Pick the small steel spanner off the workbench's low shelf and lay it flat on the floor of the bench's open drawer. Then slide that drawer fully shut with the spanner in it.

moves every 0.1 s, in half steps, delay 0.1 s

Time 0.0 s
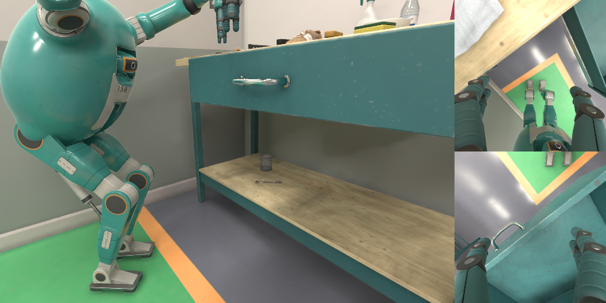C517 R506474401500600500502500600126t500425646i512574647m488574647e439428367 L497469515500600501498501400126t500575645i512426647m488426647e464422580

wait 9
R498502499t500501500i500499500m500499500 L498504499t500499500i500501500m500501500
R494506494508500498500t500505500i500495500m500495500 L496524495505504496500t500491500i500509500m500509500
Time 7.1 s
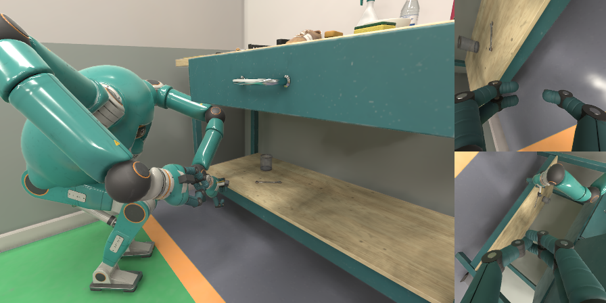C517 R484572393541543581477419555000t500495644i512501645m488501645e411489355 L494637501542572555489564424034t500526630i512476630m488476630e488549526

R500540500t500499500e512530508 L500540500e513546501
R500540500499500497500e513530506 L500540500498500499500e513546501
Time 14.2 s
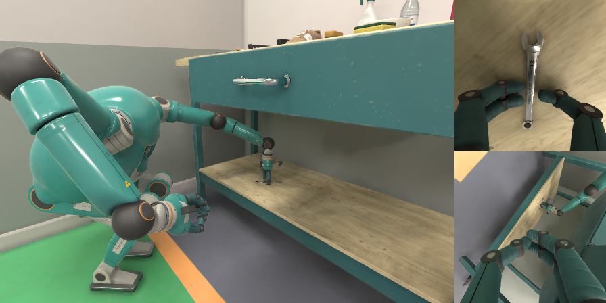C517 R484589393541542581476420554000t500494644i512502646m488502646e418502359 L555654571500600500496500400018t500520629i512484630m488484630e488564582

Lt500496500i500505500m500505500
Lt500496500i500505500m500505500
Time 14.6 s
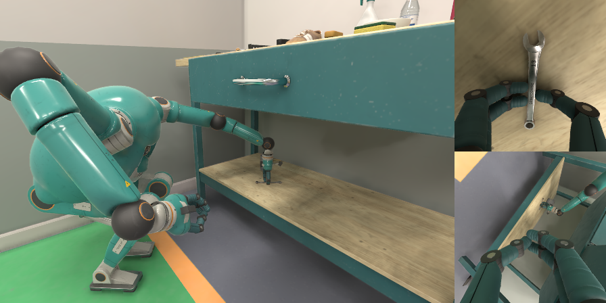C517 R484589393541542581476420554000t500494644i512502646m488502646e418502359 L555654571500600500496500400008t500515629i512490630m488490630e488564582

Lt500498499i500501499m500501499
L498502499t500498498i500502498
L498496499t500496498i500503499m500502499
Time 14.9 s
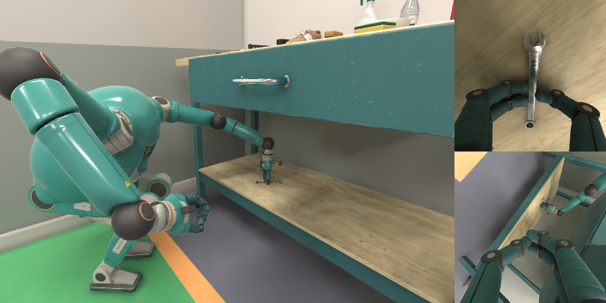C517 R484589393541542581476420554000t500494644i512502646m488502646e418502359 L555654571500600500496500400008t500515629i512491630m488491630e488564582

L498488499
L500482500t500497499
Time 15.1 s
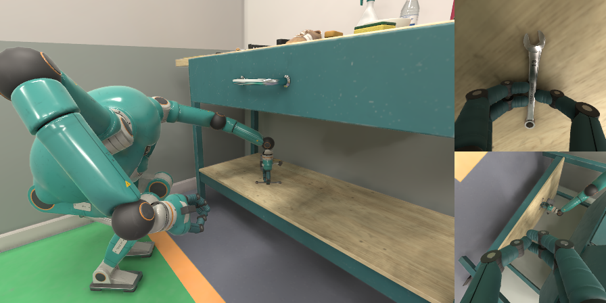C517 R484589393541542581476420554000t500494644i512502646m488502646e418502359 L555653571500600500496500400006t500514629i512491630m488491630e488564582

L502478501t500497499m500503499
L500474500t500496499i500504498m500504499
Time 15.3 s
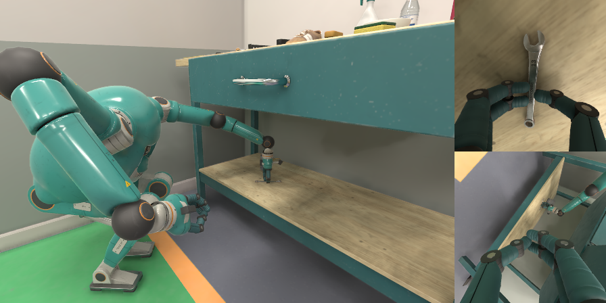C517 R484589393541542581476420554000t500494644i512502646m488502646e418502359 L555651571500600500496500400006t500514629i512491631m488491630e488563583

L500472500t500495498m500504498
L500480500i500505497m500505498
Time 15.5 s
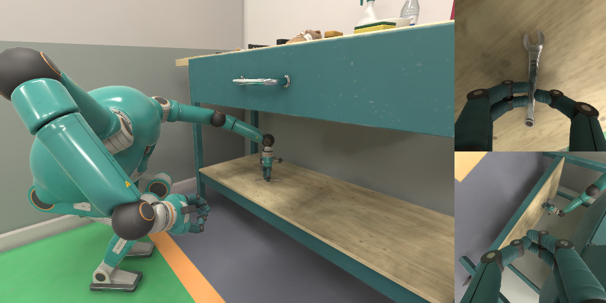C517 R484589393541542581476420554000t500494644i512502646m488502646e418502359 L555649571500600500496500400006t500514629i512491631m488491631e488561584

Lt500494497i500506497
hold
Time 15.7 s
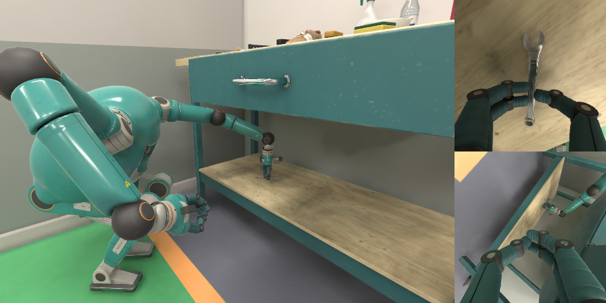C517 R484589393541542581476420554000t500494644i512502646m488502646e418502359 L555647571500600500496500400005t500514629i512491631m488491631e488560585

Lt500493496i500507496m500506496
L501498498e504492498
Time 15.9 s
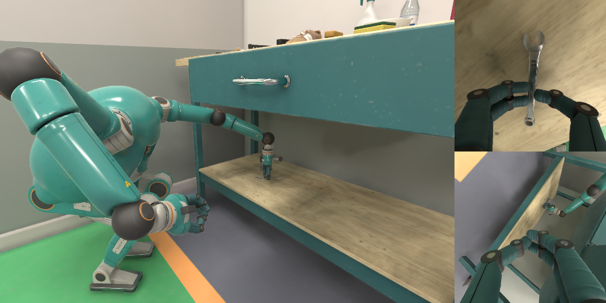C517 R484589393541542581476420554000t500494644i512502646m488502646e418502359 L555647571500600500496500400005t500514629i512491631m488491631e488560585

L500488488502498501500
L502478475
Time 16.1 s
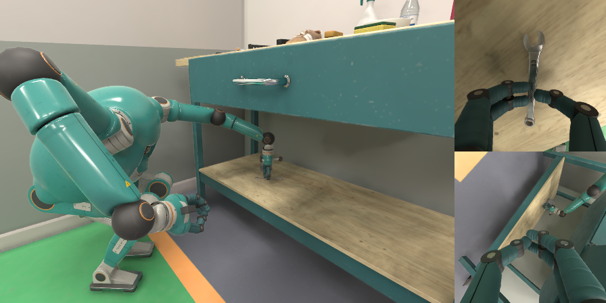C517 R484589393541542581476420555000t500494644i512502646m488502646e418502359 L555647570500600500496500400005t500514629i512491631m488491631e488559585

L502468463503498502500
L501464453502498504500
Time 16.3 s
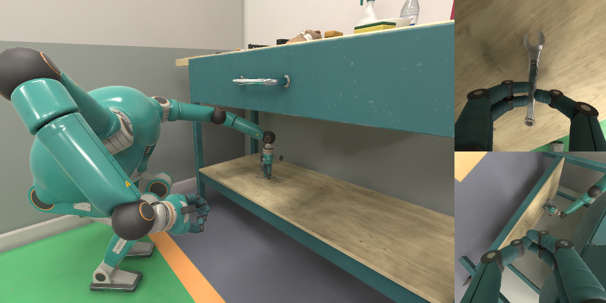C517 R484589393541542581476420554000t500494644i512502646m488502646e418502359 L555644567499600501497501400005t500514629i512491631m488491631e489557584

L500460441504496505500
L497460427507496504500
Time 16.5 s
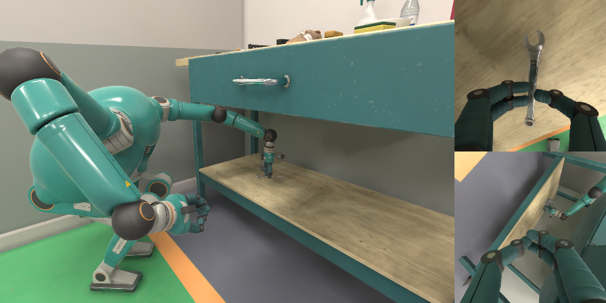C517 R484589393541542581476420554000t500494644i512502646m488502646e418502359 L555640562498600502498502400005t500514629i512491631m488491631e490555583

L490468413508496505500
L482478403508494505500
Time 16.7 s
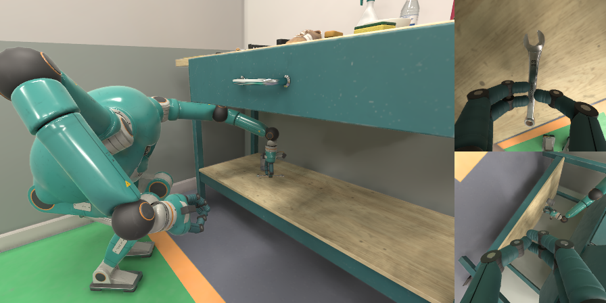C517 R484589393541542581476420554000t500494644i512502646m488502646e418502359 L555636554496600505499505400005t500514629i512491631m488491631e492553580

L474488396509494504500
L466494397512494503500
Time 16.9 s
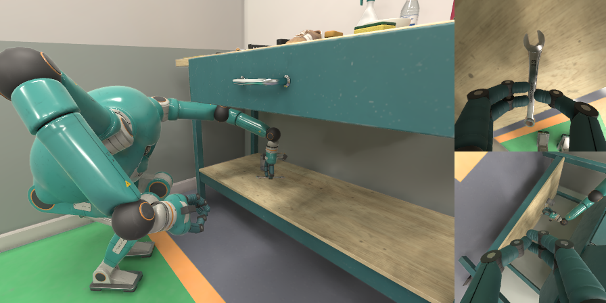C517 R484589393541542581476420554000t500494644i512502646m488502646e418502359 L552634543494599508502509400005t500514629i512491631m488491631e494552575

L455498400512494503500
L449502403513496501500
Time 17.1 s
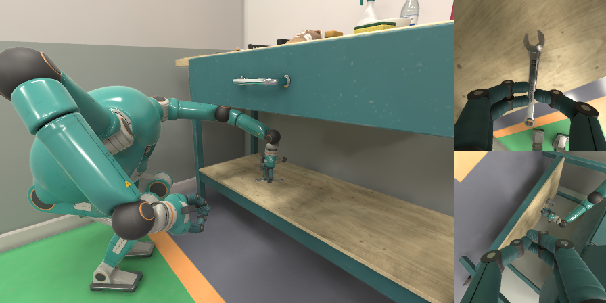C517 R484589393541543581476420555000t500494644i512502646m488502646e418502359 L548633532493599513504513401005t500514629i512491631m488491631e496552570

L441502407513496499500
L433504412514498497500e510494452
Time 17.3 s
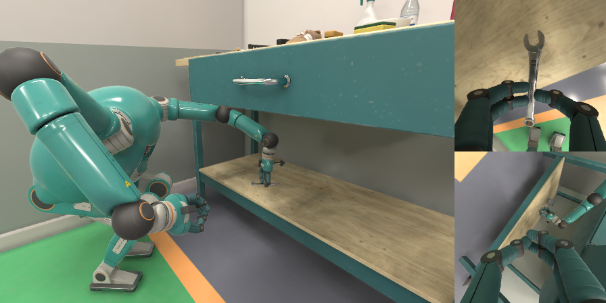C517 R484589393541543581476420555000t500494644i512502646m488502646e418502359 L542633522493598518505518402005t500514629i512491631m488491631e497552564

L426502419513498494500
L421500423513498494500
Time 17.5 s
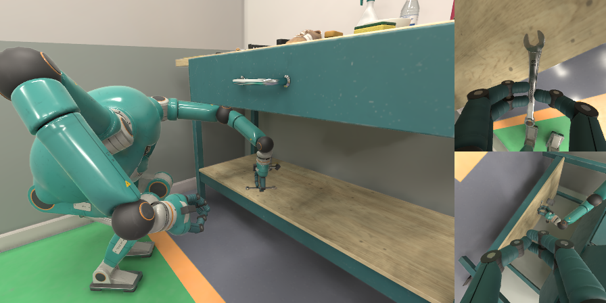C517 R484589393541542581476420554000t500494644i512502646m488502646e418502359 L535634513494597523506523403005t500514629i512491631m488491631e499552559

L414502430512500493500
L409500434513502491500
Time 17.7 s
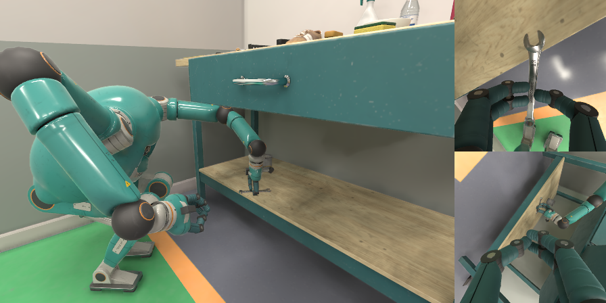C517 R484589393541542581476420555000t500494644i512502646m488502646e418502358 L526634505497596528507528404005t500514629i512491631m488491631e499551554

R500500500 L406498442512502489500
L403500447513502487500
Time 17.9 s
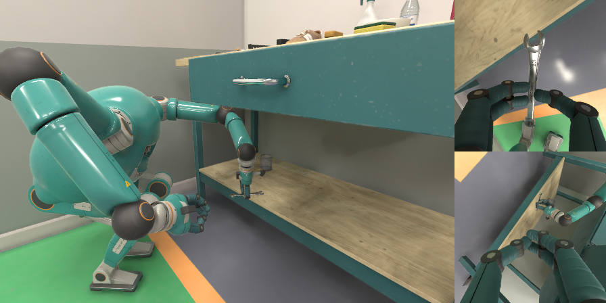C517 R484589393541542581476420554000t500494644i512502646m488502646e418502358 L516634499501595532507532405005t500514629i512491631m488491631e500551549

L401500455511502486500t500492496i500508495m500507495
L396500459510504485500
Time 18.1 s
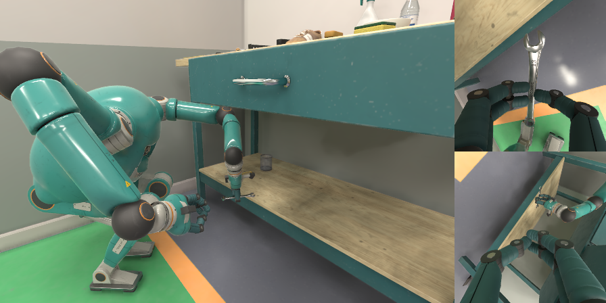C517 R484589393541542581476420554000t500494644i512502646m488502646e418502358 L508634495505593535508535407005t500514629i512491631m488491631e500552544

L395500468510506485500e492506435
L394500472508506484500
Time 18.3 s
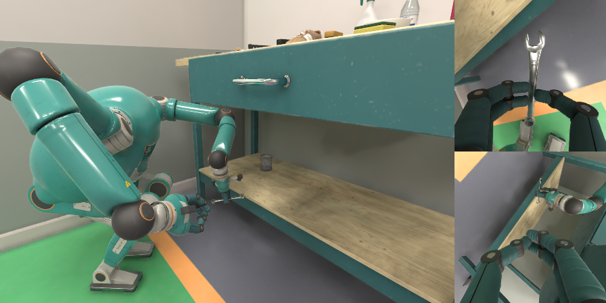C517 R484589393541542581476420554000t500494644i512502646m488502646e418502358 L494634490513591539508538408005t500514630i512491631m488491631e499553537

L398500477506506483500
L407502483505506484500e480494420
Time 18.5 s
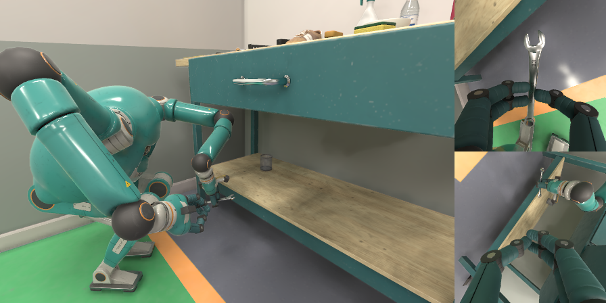C517 R484589393541542581476420554000t500494644i512502646m488502646e418502358 L483633487520589541509540409005t500514630i512491631m488491631e498554530

L419502489504506486500e477486421
L438500493503506488500e479486437
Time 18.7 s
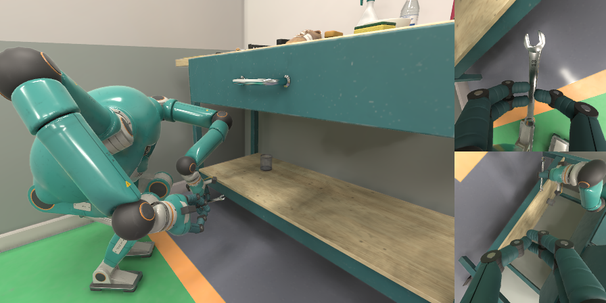C517 R484589393541542581476420554000t500494644i512502646m488502646e418502358 L474633486526587542509542409005t500514630i512491631m488491631e496554522

R500500500 L464500496
hold
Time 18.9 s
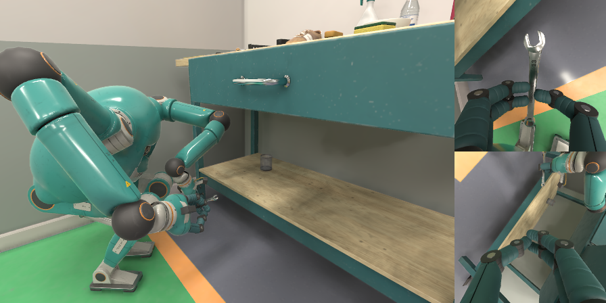C517 R484589393541542581476420554000t500494644i512502646m488502646e418502358 L468633485531585542508542410005t500514630i512491631m488491631e493553514

L500500500
hold
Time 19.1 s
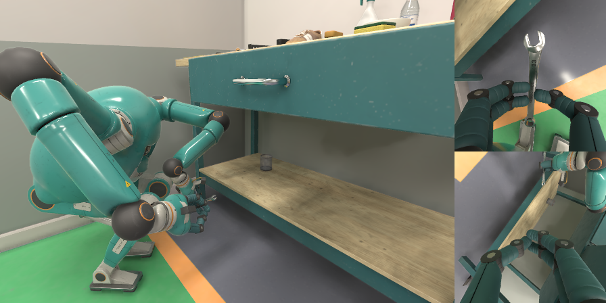C517 R484589393541542581476420554000t500494644i512502646m488502646e418502359 L467633485531585542509542410005t500514630i512491631m488491631e493552513

hold
R500496500 L500498500
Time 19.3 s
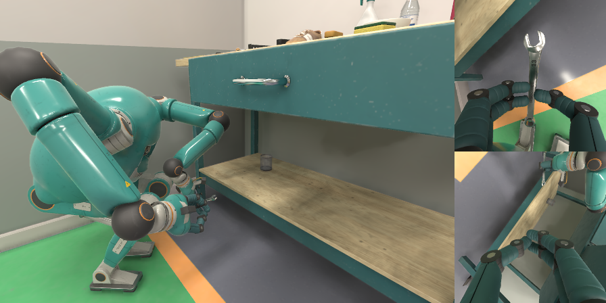C517 R484589393541542581476420554000t500494644i512502646m488502646e418502358 L468633485530585542508542410005t500514630i512491631m488491631e493552513

R500490500e503488502 L498490499e499496502
R500482500e504480505 L498482499e498490503
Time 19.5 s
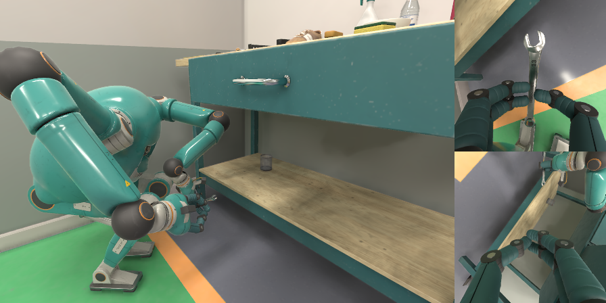C517 R484588393541542581476420554000t500494644i512502646m488502646e418502359 L468633485530585543509542410005t500514630i512491631m488491631e493552513

R498474499e502472504 L500474500e497482505
R500466500e498466503 L500466500501500498500e496474507
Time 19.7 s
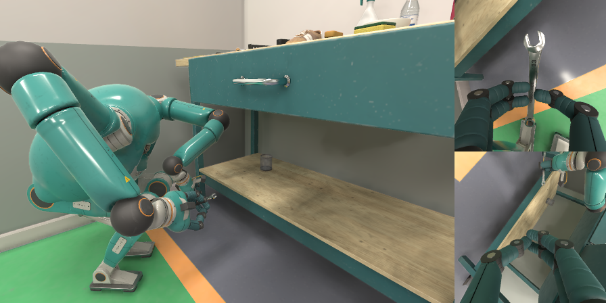C517 R484586393541542581476420554000t500494644i512502646m488502646e418500359 L467631485530585542509542410005t500514630i512491631m488491631e492551514

R500456500e495460504 L500456500e494464506
R500450500e492456505 L500450500e495456508
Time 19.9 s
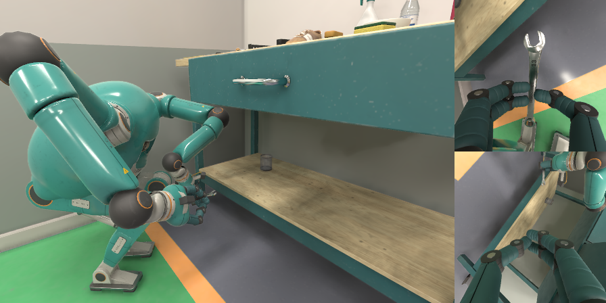C517 R484582393541542581476420554000t500494644i512502646m488502646e418496360 L467627485531585543509542410005t500514630i512491631m488491631e492549514

R500444500e491452506 L502442501e495450508
R500448500e492456502 L502448501e493452507
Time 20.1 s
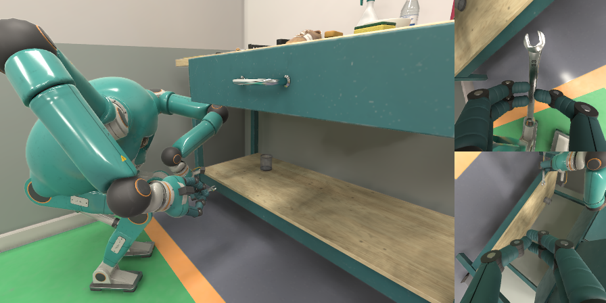C517 R484576393541542581476420555000t500494644i512502646m488502646e417492360 L467621485531585543509542410005t500514630i512491631m488491631e491544515

R500456500499500497500e492462497 L500456500e490454505
R500460500e492464495 L500460500e488456504
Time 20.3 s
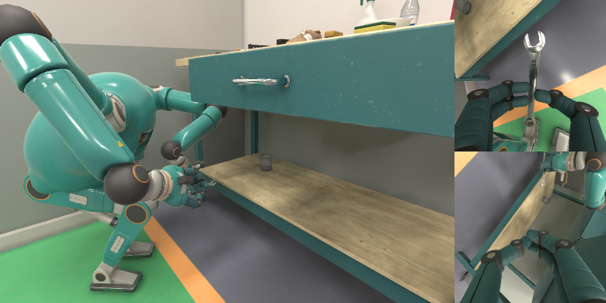C517 R484570393541542581476420555000t500494644i512502646m488502646e416487361 L468615485531585543509542410005t500514630i512491631m488491631e491539516

R500460500500500500500e492464495 L500458500e490454505
R500460500e493464496 L500460500e488456504
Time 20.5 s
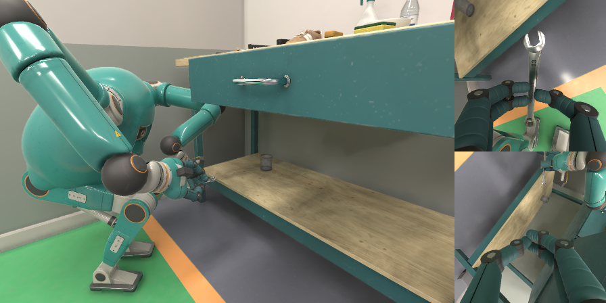C517 R484566393542542581475420555000t500494644i512502646m488502646e415483360 L468611485531585543509542410005t500514630i512491631m488491631e489534516

R500458500e493464496 L500458500e488454504
R500460500e492464495 L502458501e488454504
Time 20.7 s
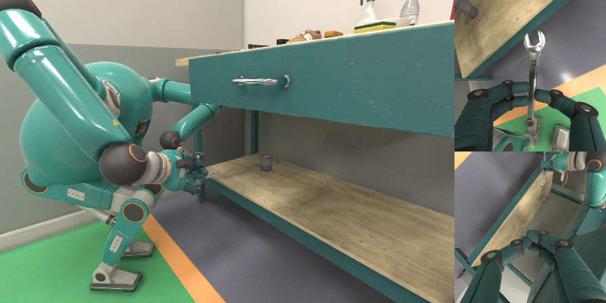C517 R484561393541542581475420555000t500494644i512502646m488502646e415479360 L468607485531585543509542410005t500514630i512491631m488491631e488529517

R500462500e493466493 L500460500e488456504
R500462500e493466493 L500462500e488456504
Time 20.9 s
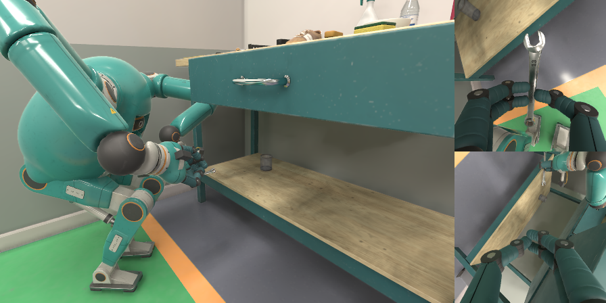C517 R484557393541542581475420555000t500494644i512502646m488502646e414475359 L468602485531585543509542410005t500514630i512491631m488491631e487524518

R500462500e493466493 L501462498e486454503
R500458500e492464495 L500460500e488452504
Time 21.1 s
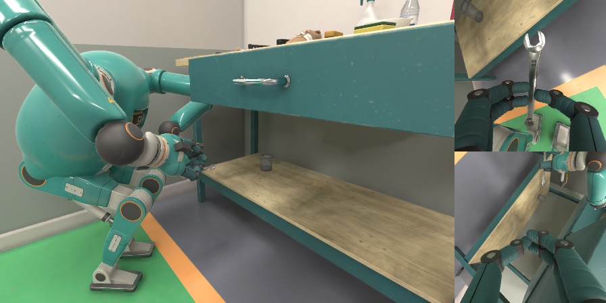C517 R484553393541542581475420555000t500494644i512502646m488502646e413471358 L468598485531585543509542410005t500514630i512491631m488491631e486519518

R500458500e492464495 L500458500e488454504
R500458500e492464495 L502456501499500497500e488452504
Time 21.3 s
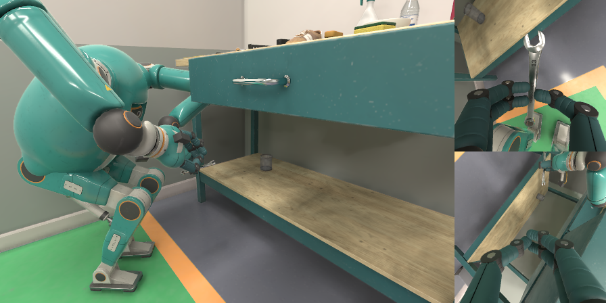C517 R484548393542542581475420555000t500494644i512502646m488502646e412467358 L468593485531585543509542410005t500514630i512491631m488491631e484514519

R500460500e492466495 L502458501e488452504
R500458500e492466495 L500458500500500500500e491454503
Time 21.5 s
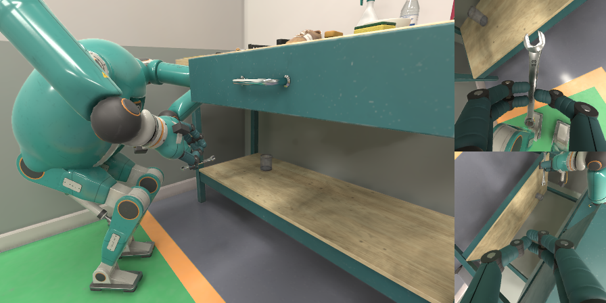C517 R484544393542542581475420555000t500494644i512502646m488502646e411463357 L468589485532585543509542410005t500514630i512491631m488491631e483509519

R500460500e493466496 L500460500e491456503
R500462500e493468496 L500462500e491458503
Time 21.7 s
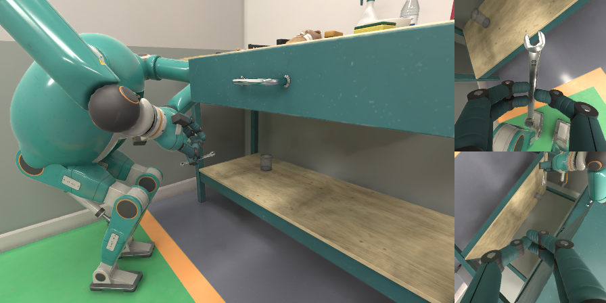C517 R484539393542542581475420555000t500494644i512502646m488502646e410459357 L468584485532585543509542410005t500514630i512491631m488491631e482504519

R500462500e493468496 L500460500e491458503
R502462501e493468496 L500460500e491458503
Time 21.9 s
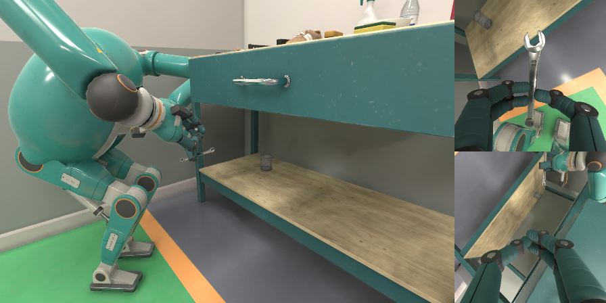C517 R484535393542542581475420554000t500494644i512502646m488502646e409456356 L468580485531585543509542410005t500514630i512491631m488491631e481499520

R500460500e495466497 L500460500e492458502
R500460500e495466497 L500462500e492458502
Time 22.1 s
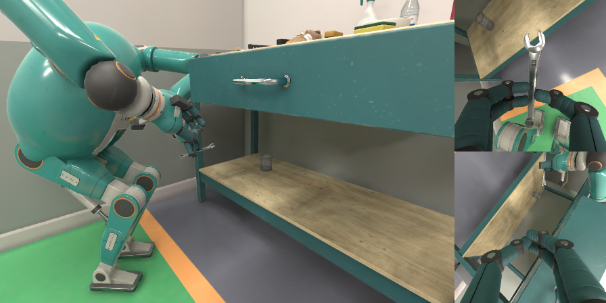C517 R484531393542542581475420555000t500494644i512502646m488502646e409452356 L468576485531585543509542410005t500514630i512491631m488491631e480495520

R500458500e495466497 L500458500e492456502
R500458500e495466497 L500458500e493456503
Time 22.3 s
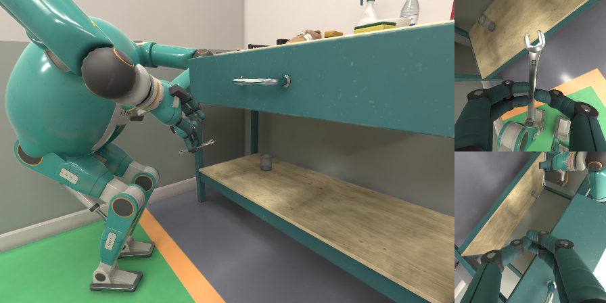C517 R484526393542542581475420555000t500494644i512502646m488502646e408448355 L468571485531585543509542410005t500514630i512491631m488491631e479490520

R500458500e494464498 L500456500e493456503
R502456501e494464498 L500456500e493456503
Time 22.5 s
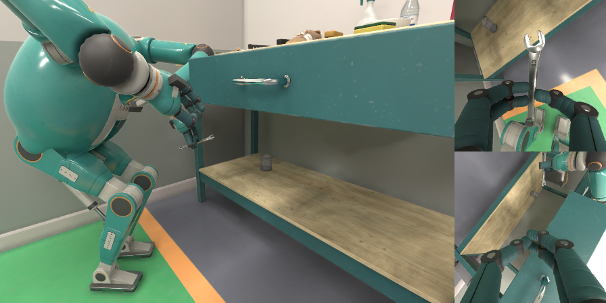C517 R484522393542542581475420555000t500494644i512502646m488502646e407445355 L468567485531585543509542410005t500514630i512491631m488491631e478485521

R500458500e494464498 L500458500e495458504
R500460500e497466498 L500460500e493460503
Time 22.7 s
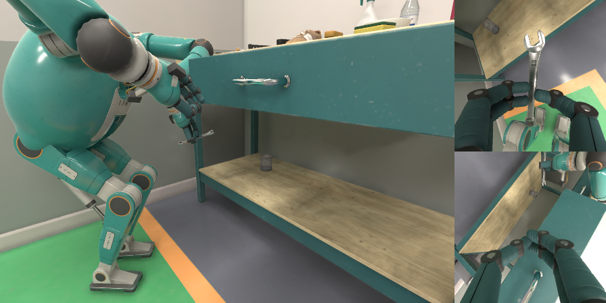C517 R484517393542542581476420555000t500494644i512502646m488502646e407441355 L468562485531585543509542410005t500514630i512491631m488491631e478480521

R500464500e498468496 L500464500e493462503
R500470500e497474493 L498468499499500502500e493464500
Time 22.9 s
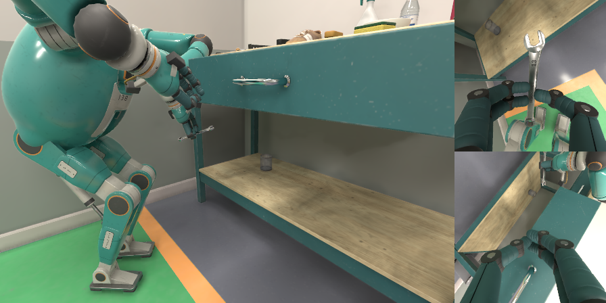C517 R484513393542542581475420555000t500494644i512502646m488502646e406437355 L468558485531585543509542410005t500514630i512491631m488491631e477476521

R500478500499500502500e498480496 L498478499e494474501
R500486500e499486497 L500486500e497486501
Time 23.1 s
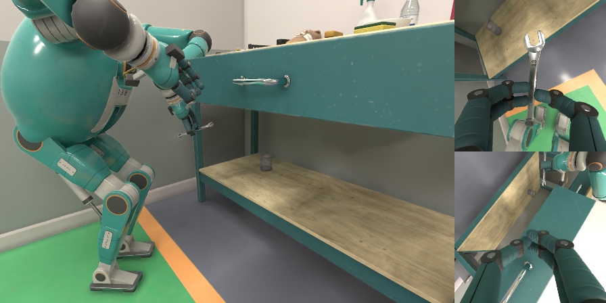C517 R484510393542542581476420555000t500494644i512502646m488502646e406434354 L468555485531585542509542410005t500514630i512491631m488491631e476472522

Re502494501 L499494502502500501500e498496503
hold
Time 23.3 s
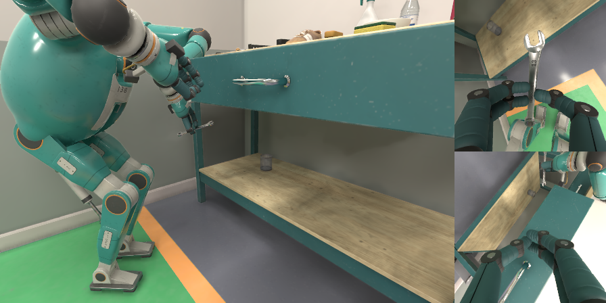C517 R484509393541543580476420555000t500494644i512502646m488502646e405432354 L468554485531585543509542410005t500514630i512491631m488491631e476471522

L498498499
hold
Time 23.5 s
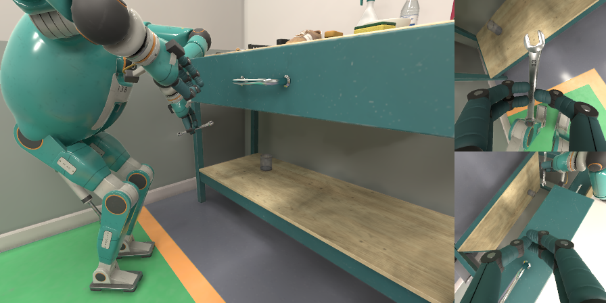C517 R484509393541543580476420555000t500494644i512502646m488502646e406432354 L467554485530585543509542410005t500514630i512491631m488491631e476471522

hold
L504482500
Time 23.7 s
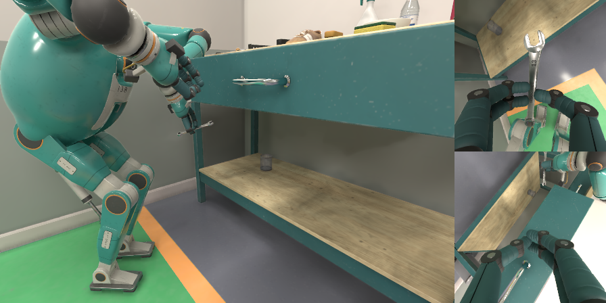C517 R484509393541543580476420555000t500494644i512502646m488502646e406432354 L467554485530585543509542410005t500514630i512491631m488491631e476471522

L508464503497498501500
L512450503496498502500
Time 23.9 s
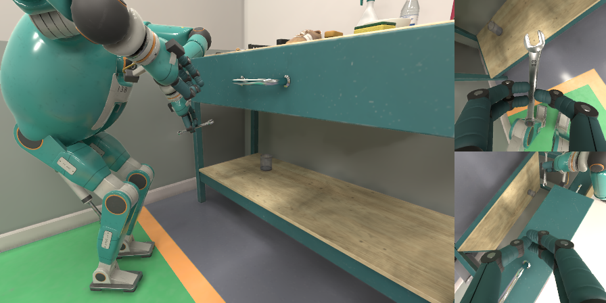C517 R484509393541543580476420555000t500494644i512502646m488502646e406432354 L468551485530585543509542410005t500514630i512491631m488491631e476470522

L514440504496498502500
L516428505496498502500
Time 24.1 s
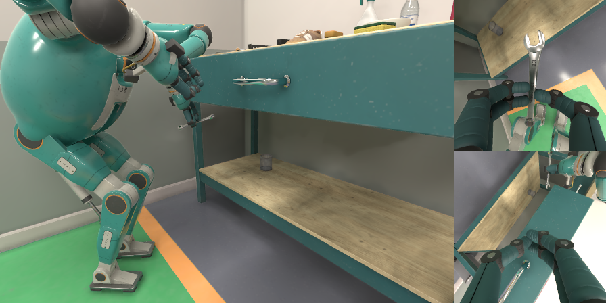C517 R484509393541543580476420555000t500494644i512502646m488502646e406432354 L469546486529586542509541409005t500514630i512491631m488491631e477466524

L517418504496498502500
L521408501495496504500e501416520
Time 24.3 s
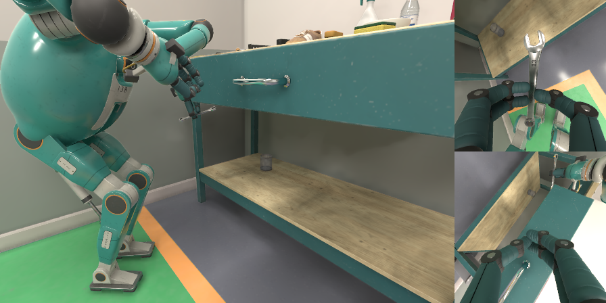C517 R484509393541543580476420555000t500494644i512502646m488502646e406432354 L471538486528587540509539409005t500514630i512491631m488491631e478461527

L523398498495496504500e498406522
L525392495492496505500e496422528
